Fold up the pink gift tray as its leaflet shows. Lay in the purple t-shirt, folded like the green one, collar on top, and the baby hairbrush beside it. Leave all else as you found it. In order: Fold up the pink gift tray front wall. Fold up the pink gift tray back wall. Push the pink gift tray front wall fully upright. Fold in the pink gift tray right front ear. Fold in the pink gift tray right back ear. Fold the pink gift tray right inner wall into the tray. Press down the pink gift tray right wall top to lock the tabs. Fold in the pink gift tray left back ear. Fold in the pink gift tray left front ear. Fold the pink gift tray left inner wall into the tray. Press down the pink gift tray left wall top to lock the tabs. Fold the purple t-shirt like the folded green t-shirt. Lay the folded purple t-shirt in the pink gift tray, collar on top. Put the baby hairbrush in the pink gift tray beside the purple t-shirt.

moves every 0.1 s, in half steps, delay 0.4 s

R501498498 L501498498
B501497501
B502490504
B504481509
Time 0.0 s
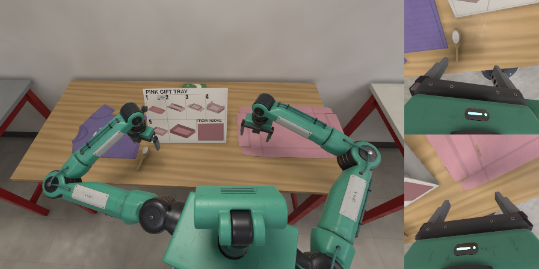C554 R555709393500600500594500467110e630667339 L430706382500600501594500466110e363685326

B506471513
B508461517
B510453520
B512446523
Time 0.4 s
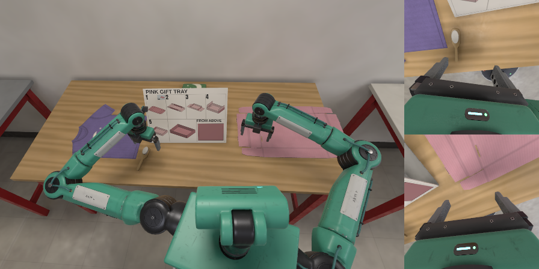C554 R556709393500600500595500467110e631667339 L431707381501600500594500467110e365685325

B514441526
B515436529
B516433530
R502498497 B516432530
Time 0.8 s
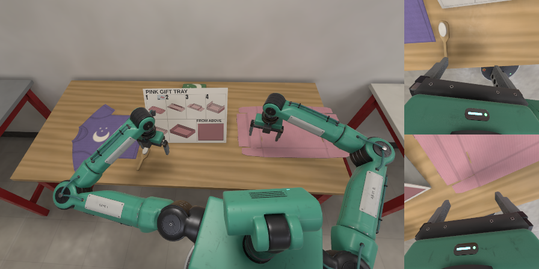C554 R567709393500600500596500472110e644667342 L443706374500600501596500471110e378685316

B516432530
B515434529
B514437527
B513441526
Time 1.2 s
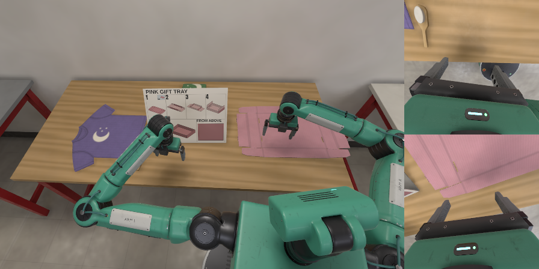C554 R583709394500600500598500481110e663667350 L462706365500600501598500480110e401685302

B512447524
B510454520
B509462516
B507471513
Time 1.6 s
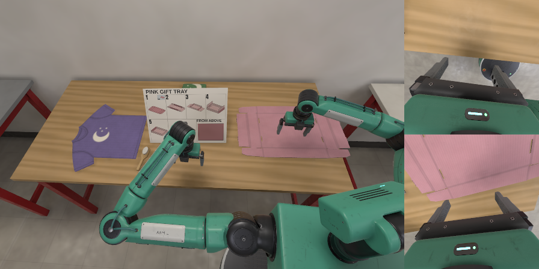C554 R600709396500600500599500489110e684667360 L481706358500600501599500488110e426685289

B504480509
B501490504
hold
hold
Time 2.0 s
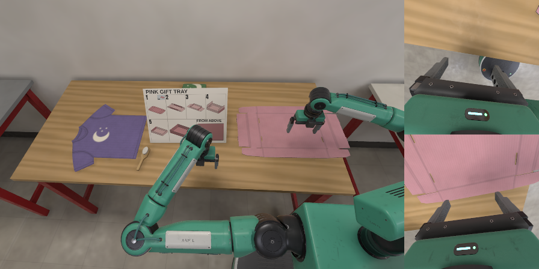C554 R612709399500600500600500495110e698667368 L495706354500600501600500494110e445685281

hold
hold
hold
hold
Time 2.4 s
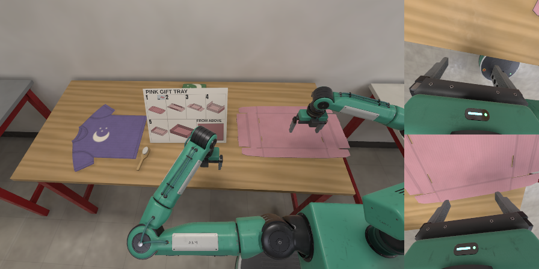C554 R613709399500600500600500496110e701667370 L497706353500600501600500495110e450685279

hold
hold
hold
hold
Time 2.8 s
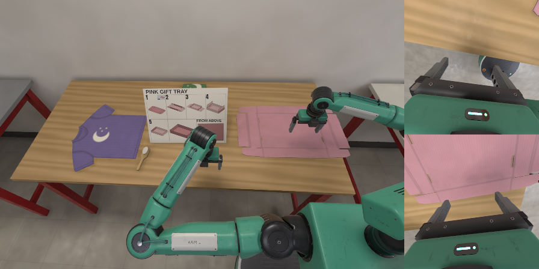C554 R614709400500600500600500496110e701667370 L498706353500600501600500495110e450685279

hold
L501500498
L501502498501500498500
L502502497499500497500
L502502497499500497500
L501504498499500497500e502510501
L501504498e501514503
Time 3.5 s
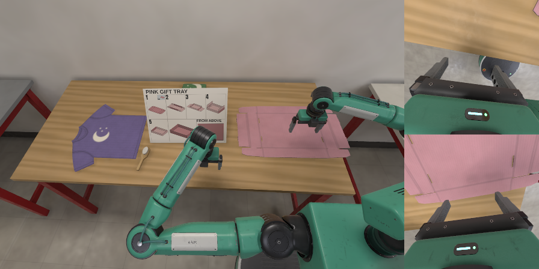C554 R613709400500600500600500496110e701667370 L497706353500600501600500495110e450685279

L503504499502500497500e502512501
L504506498501500496500e501510498
L504506498501500496500e502512501
L504508501502502494500e501516498
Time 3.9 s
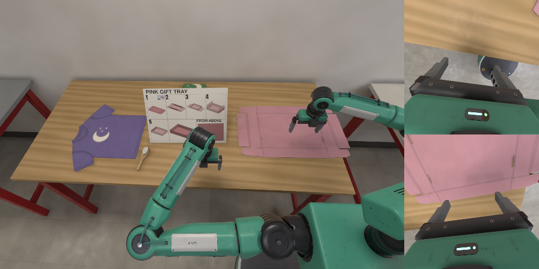C554 R613709400500600500600500496110e701667370 L497708353502600500600498495110e450686279

L506510502500502493500e502516504
L507510500500502493500e502516501
L509510501502502494500e502516501
L511512502502502494500e502518504
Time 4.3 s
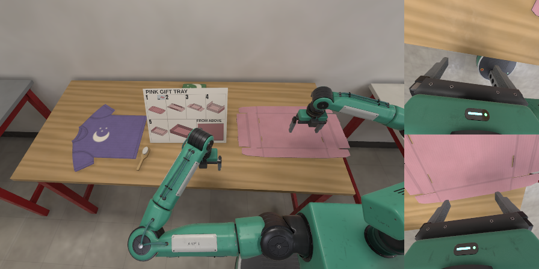C554 R613709399500600500600500496110e701667370 L498709353505600501600495495110e450689278

L512512503500502493500e503520509
L514512504501504491500e505522511
L517512507501506491500e504522512
L519514508501506491500e504522512
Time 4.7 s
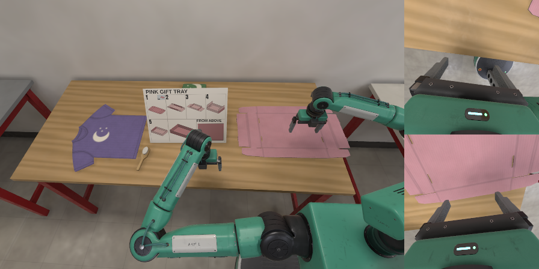C554 R613709400500600500600500496110e701667370 L499712354510599501599490493110e451693278

L521514509501506491500e505524515
L524512511501506491500e503522517
L528512511502508489500e506524520
L530510513502508489500e508528524
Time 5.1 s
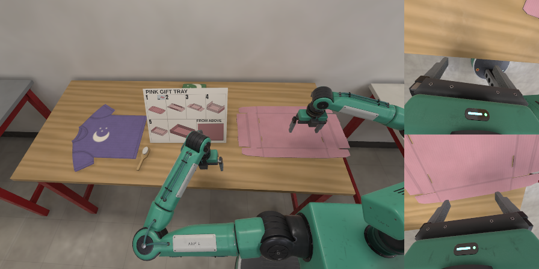C554 R613709400500600500600500496110e701667370 L501715355516599501598484491110e452698280

L532510514501510491500e507526529
L535510516503510492500e508518532
L537508517503512492500e509518534
L539506516503514492500e509522534
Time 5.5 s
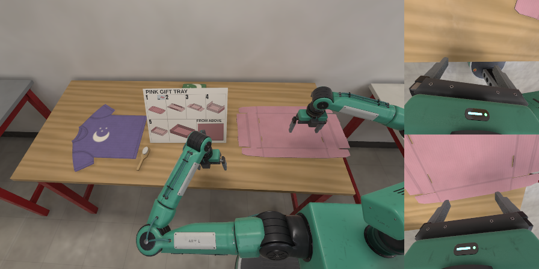C554 R613709400500600500600500496110e701667370 L506718358523597501596477486110e453703283

L543504519503514492500e510518540
L546502518503514492500e510516540
L546500518504514493500e512512544
L546500518503516495500e511508545
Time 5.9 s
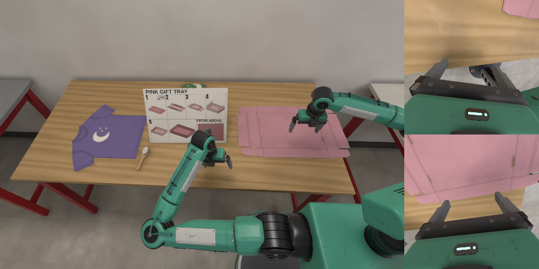C554 R613709400500600500600500496110e701667370 L513721361529596500593472478110e454709290

L548498517503516495500e513504549
L548494517504516498500e513502549
L548494515504516498500e515498550
L548492515503518499500e514492552
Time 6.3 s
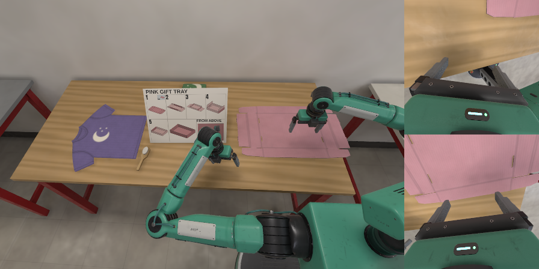C554 R613709400500600500600500496110e701667370 L522722366534594498589468468110e456712298

L546492514504518501500e515490550
L543490514506516502500e516486549
L543490511505516503500e514482548
L541488510504516505500e512480547
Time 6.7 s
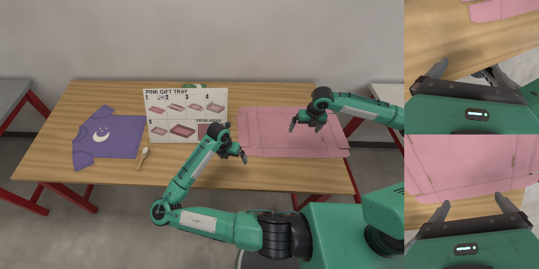C554 R613709400500600500600500496110e701667370 L532721370535594496584467456110e459711309

L538488511504516505500e516474549
L535488509504514505500e515472543
L532488506506514506500e512470537
L529488507504514508500e514466538
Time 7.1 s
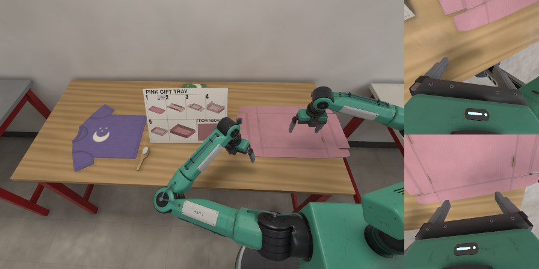C554 R613709400500600500600500496110e701667370 L541720373533594494578469445110e462708319

L527490506504512508500e513464535
L524490507504512508500e512464532
L520488506503512509500e512462529
L517488504505510511500e513464528
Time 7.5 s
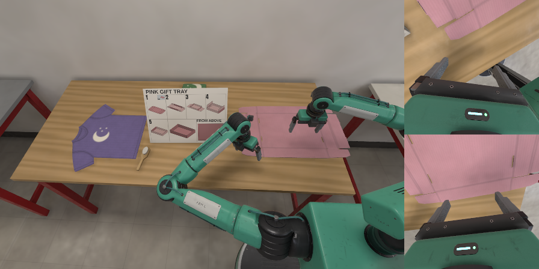C554 R613709400500600500600500496110e701667370 L548718375528596494572474436110e465702328

L514490504505508511500e512464525
L512490503503508509500e512464522
L509488504503506509500e511462519
L508490503503506509500e509464515
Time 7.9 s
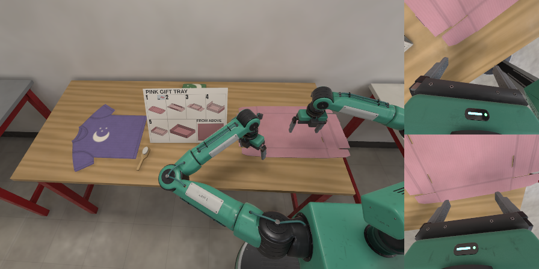C554 R613709400500600500600500496110e701667370 L553716377521597494568481429110e467694335

L505492503503506509500e508464513
Re500494500 L504490505504504508500e508464510
L502492504504504508500e506472509
Re499508502 L501492503502504508500e509474508
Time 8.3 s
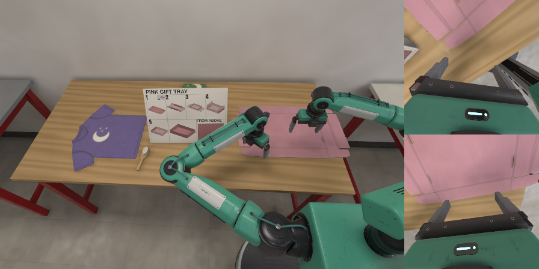C554 R613709400500600500600500496110e701667370 L555715378514599496565488425110e469686339

L502492501503502507500e506474506
L500494500503502507500e507478504
L501492503503502507500
L500494500e507482504
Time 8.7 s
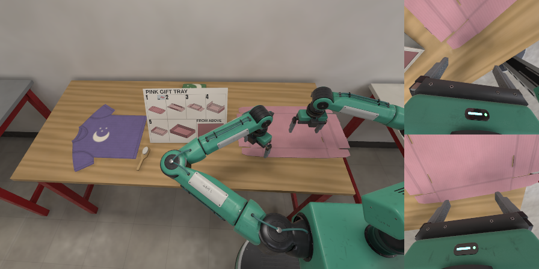C554 R613709399500600500600500496110e701666370 L556713380507600498562494422110e471679341

L500494500501502503500e503484502
L500496500502502504500e502492504
L501498498e502498504
Le502496501
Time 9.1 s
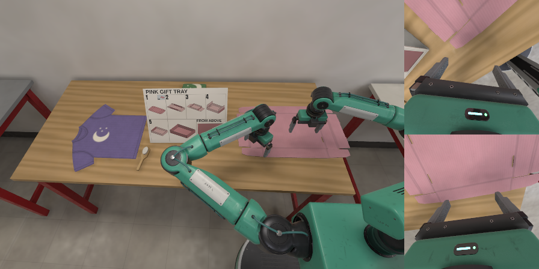C554 R613709399500600500600500496110e701667370 L555712380502600499561498421110e472674342

L501496498
hold
hold
hold
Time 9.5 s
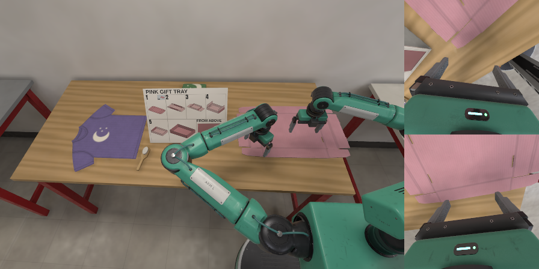C554 R613709400500600500600500496110e701667370 L555712381500600500560500420110e472671342

hold
hold
L502498497
L503498495
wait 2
L503496499
